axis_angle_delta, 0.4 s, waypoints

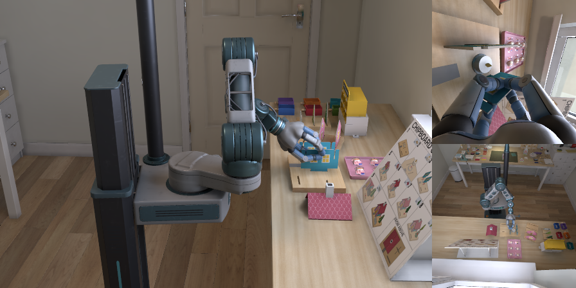R 485 184 85, 83 -6 -56, 34 -74 58, 3, tips 0 -10 156, 10 0 157, 0 12 156, -12 0 156. Base. Camera 109 -1387 856, 2 91 -42, 100 -3 -2

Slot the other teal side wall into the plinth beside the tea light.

position: 0.0 0.0 -1.0; gripper: 0.0; thumb: 0.0 2.1 -1.4; index: -3.2 -0.1 -2.4; middle: 0.1 -3.1 -2.2; ring: 3.0 -0.1 -2.2
